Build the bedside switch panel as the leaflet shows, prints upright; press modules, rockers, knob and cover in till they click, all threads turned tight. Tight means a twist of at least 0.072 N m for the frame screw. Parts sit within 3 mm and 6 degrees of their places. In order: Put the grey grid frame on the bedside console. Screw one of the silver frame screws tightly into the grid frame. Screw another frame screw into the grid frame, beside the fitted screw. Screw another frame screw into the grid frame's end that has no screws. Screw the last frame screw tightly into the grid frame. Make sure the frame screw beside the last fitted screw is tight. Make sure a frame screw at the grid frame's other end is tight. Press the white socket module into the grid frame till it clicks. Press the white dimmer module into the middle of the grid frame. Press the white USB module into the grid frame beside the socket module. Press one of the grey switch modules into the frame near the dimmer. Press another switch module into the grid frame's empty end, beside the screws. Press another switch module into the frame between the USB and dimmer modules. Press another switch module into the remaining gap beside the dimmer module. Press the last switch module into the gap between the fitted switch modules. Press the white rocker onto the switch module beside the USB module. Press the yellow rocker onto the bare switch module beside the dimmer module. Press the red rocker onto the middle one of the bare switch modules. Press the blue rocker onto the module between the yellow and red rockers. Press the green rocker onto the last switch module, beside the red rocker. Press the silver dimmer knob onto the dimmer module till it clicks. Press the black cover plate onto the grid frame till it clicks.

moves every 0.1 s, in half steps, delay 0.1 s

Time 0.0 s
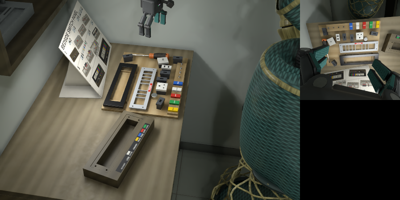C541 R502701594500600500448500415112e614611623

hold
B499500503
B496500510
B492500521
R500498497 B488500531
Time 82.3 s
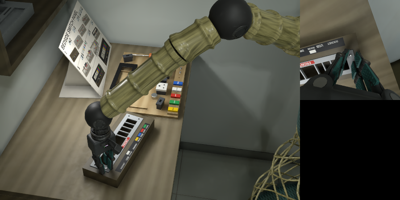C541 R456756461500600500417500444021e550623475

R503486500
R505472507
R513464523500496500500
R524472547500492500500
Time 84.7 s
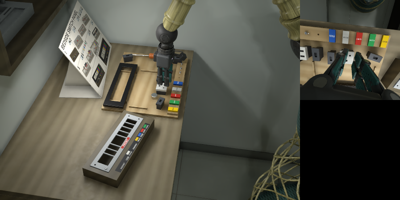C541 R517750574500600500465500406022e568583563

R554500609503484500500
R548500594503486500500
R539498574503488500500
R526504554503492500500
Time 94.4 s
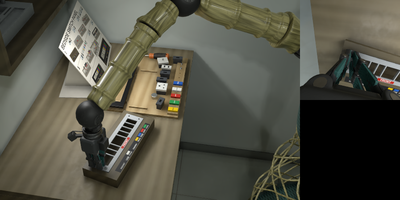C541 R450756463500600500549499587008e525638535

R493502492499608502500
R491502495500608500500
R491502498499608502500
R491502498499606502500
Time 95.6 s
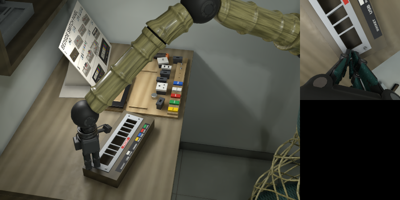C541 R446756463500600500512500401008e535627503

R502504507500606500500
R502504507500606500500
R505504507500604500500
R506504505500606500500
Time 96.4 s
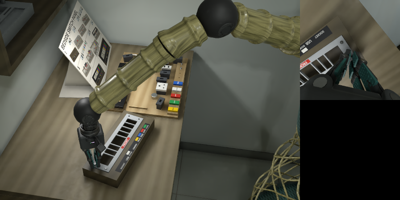C541 R447756466500600500402500482008e543627484

R506502499500558500500
R503502500500532500500
R501502498500512500500
hold
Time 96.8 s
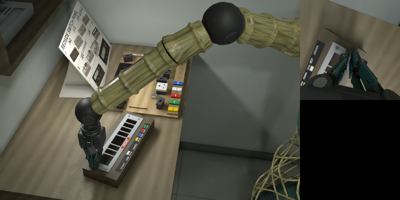C541 R448756466500600500402500519008e546628477

hold
R500502500500498500510
R500502500500498500508
hold
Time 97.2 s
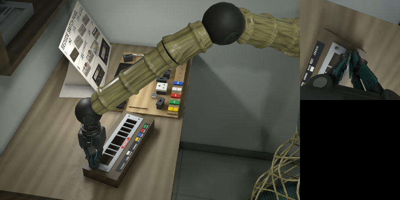C541 R448756466500600500402500520018e546628477

hold
R498500499500474500500
R496496499500432500500
R493492499500402500500
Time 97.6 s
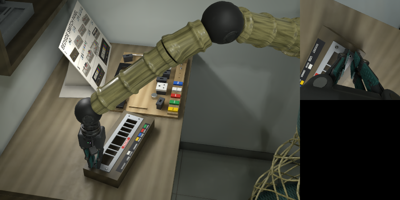C541 R448756466500600500400500497016e545627480

R493492499500394500500
R494494498500394500500e476490560
R495498493500394500500
R495500493500396500500
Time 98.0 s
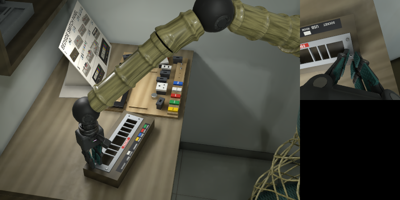C541 R447755465500600500427500432016e541626489

R496500492500396500500
R498498493500394500500
R501498493500396500500
R502500491500396500500
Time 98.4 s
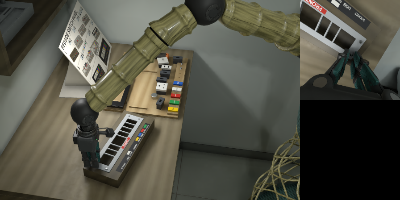C541 R446755464500600500498501400016e536626500

R502500491500394500500
R503500492500396500500
R505498494499396502500
R508498496500396500500
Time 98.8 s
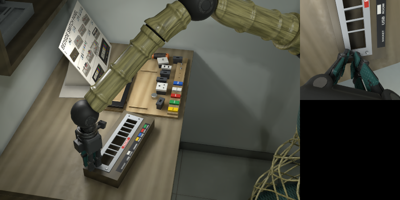C541 R446755462500600500577500436016e532628512

R508500496500396500500
R507500498500396500500e481518556
R508500499500394500500
R509500502500396500500
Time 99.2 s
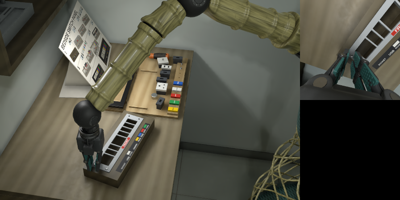C541 R448755462500600500599500512016e528631523

R509500502500396500500
R508502503500396500500
R506506505500394500500
R505506507500406500500
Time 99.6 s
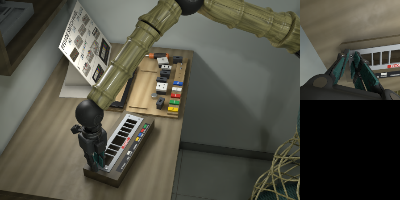C541 R450755462500600500568500573016e526634530

R503504505500428500500
R502502501500456500500
R503502500500482500500
hold
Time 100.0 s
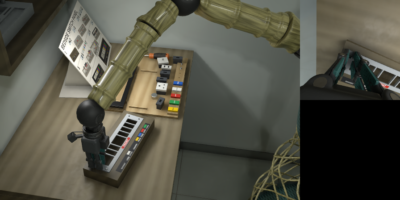C541 R450756463499600500527500596016e525638536

hold
hold
R502500497
hold
R504500498
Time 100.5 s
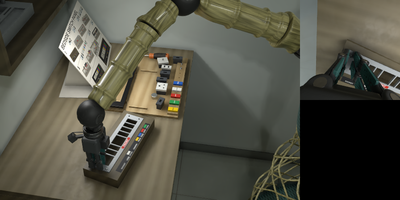C541 R450756463499600500528500596016e525638536

hold
hold
hold
R501500498500500500492
R501500498500500500492
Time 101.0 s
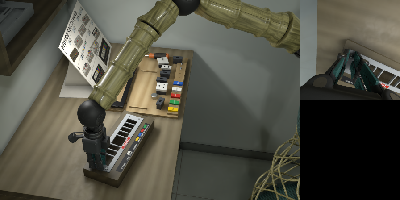C541 R451756463500600500528500596016e525638536

R500500500500500500485
hold
hold
hold
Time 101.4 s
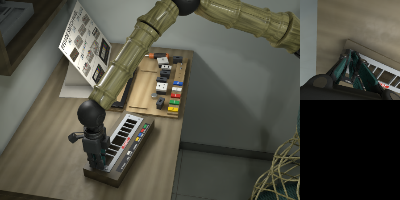C541 R451756463500600500528500596008e525638536

R500500497500524500500
R497502495500566500500e503492477
R495504493500596500500
R495504493500604500500
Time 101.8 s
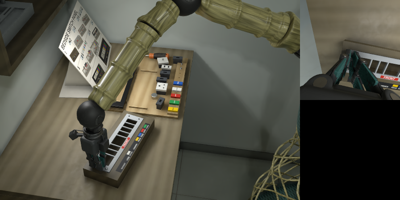C541 R450756462500600500558500582008e525637534

R494504495500604500500
R492504497500608500500
R491504498500606500500
R492504501500604500500
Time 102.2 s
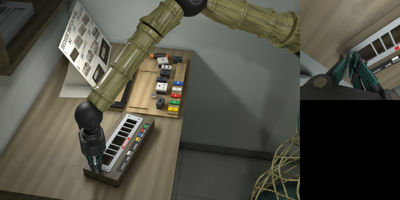C541 R449756461500600500599500515008e528632524

R493504502500606500500e513488457
R492504504500606500500
R493504505501606498500
R495504506500606500500
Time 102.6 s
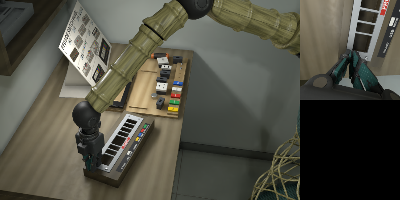C541 R447756462500600500580500440008e531629515

R497504508500606500500
R498504509500606500500
R499504507500606500500
R501504508501606498500
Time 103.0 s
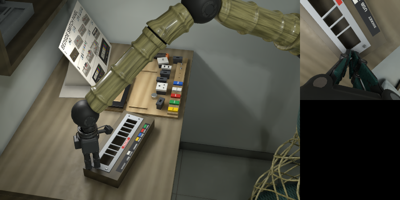C541 R446756463500600499512499401008e534627505

R502504507501606498500
R505504507500606500500
R505504507502606501500
R506504505501604498500
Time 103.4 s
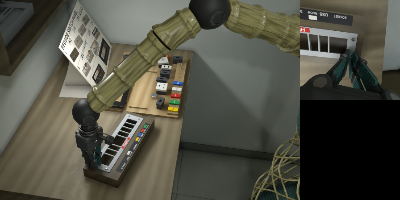C541 R447756465500600499436499423008e539626494

R508504503501604498500
R509504502500604500500
R507504501500594500500e518506461
R506502499500572500500
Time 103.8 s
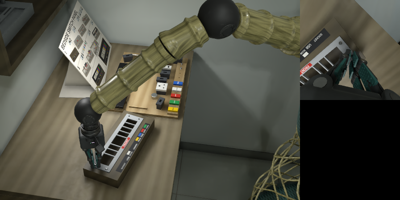C541 R448756466500600500400500499008e544627480

R503502500500544500500
R501502498500520500500
hold
R498502499
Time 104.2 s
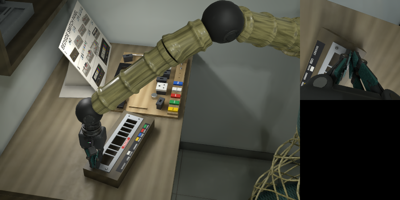C541 R449756466500600500402500520008e546627478

hold
R498502499500498500510
R498502499500498500508
hold
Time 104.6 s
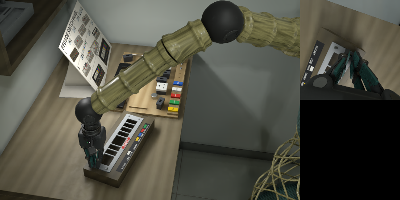C541 R448756466500600500402500520017e546628478

hold
R500500497500474500500
R497496498500432500500
R493492499500404500500
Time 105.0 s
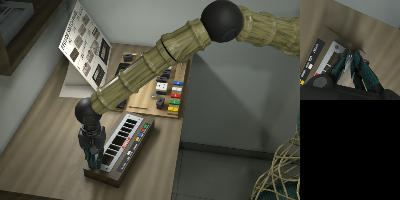C541 R449756466500600500400500505016e545627479

R493492499500396500500
R494494495500394500500
R495498493500394500500
R497500495499396502500
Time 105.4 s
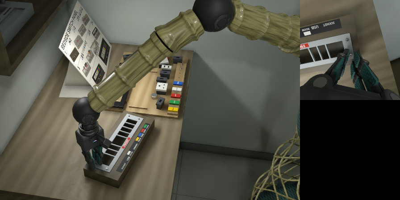C541 R447755465500600500434501425016e540625492

R498500493499396502500
R499498492500396500500
R499500492500396500500
R501500493500396500500
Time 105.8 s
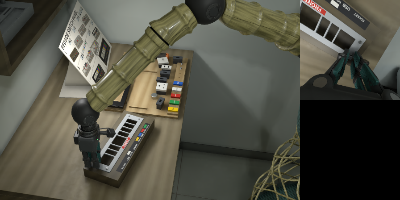C541 R446755463500600500498500400016e536625500

R503500492500396500500
R505498491500396500500
R506498492500396500500
R507500495499396502500
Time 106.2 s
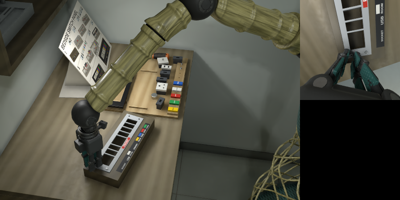C541 R447755462500600500570500429016e533627510

R508500496499394502500
R508500499500394500500e484516553
R508500499500396500500
R509502502500396500500
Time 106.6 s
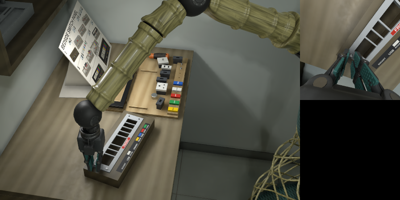C541 R449755461500600500599500511016e528631523

R509500502500394500500
R508500503500394500500
R506504505500396500500
R506508505500408500500e486528540
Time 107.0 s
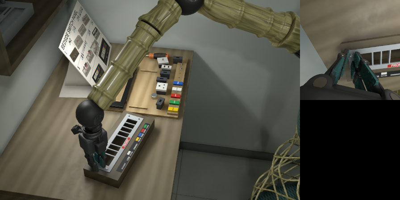C541 R450755462500600500561500579016e526635532

R503506505500428500500
R502502504500454500500
hold
R501500498500496500500
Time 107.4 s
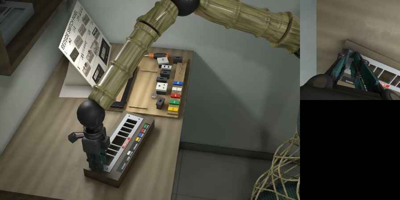C541 R451756463500600500528500596016e524638537

hold
hold
R500500500500500500484
hold
hold
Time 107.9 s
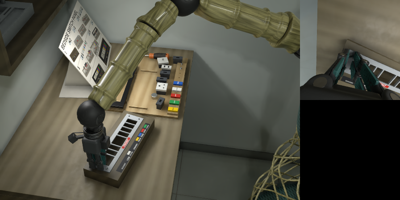C541 R451756463500600500527500596016e524638537

hold
R500500497500524500500
R499502494500568500500
R496504492500596500500
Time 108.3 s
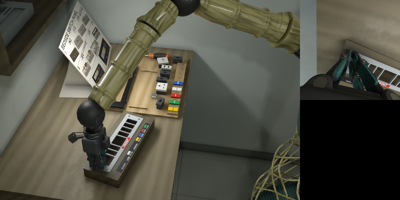C541 R451756462500600500541500591008e525637534

R495504493500604500500e509482459
R494504495500606500500e511482460
R494504495500606500500e512482456
R494504498500604500500
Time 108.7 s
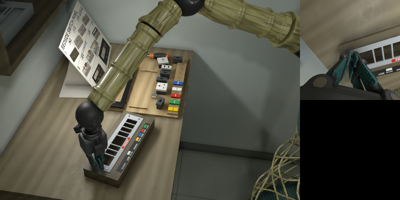C541 R450756461500600500590500543008e527634528

R493504499500606500500
R494504501500604500500
R493504502501606498500
R495504503501604498500
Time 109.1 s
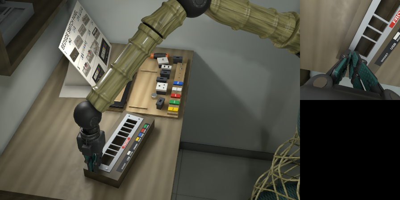C541 R448756461500600499590500456008e530629515

R495504503502604501500
R496504505502604501500
R498504506503604500500
R499504507501606498500
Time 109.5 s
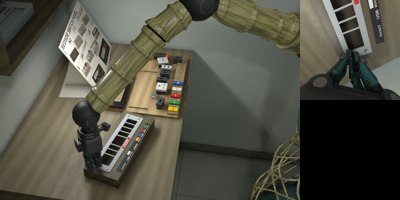C541 R447756462500600499540499409008e533627507

R501504506500606500500e517496455
R502504507502604501500
R503504505503604500500
R505504504501604498500
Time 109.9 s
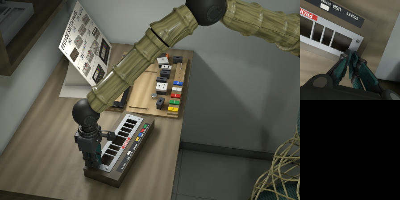C541 R447756464500600499453499412008e538626494

R505504504500606500500
R506504502500606500500
R506504502501606498500
R506504499501592498500
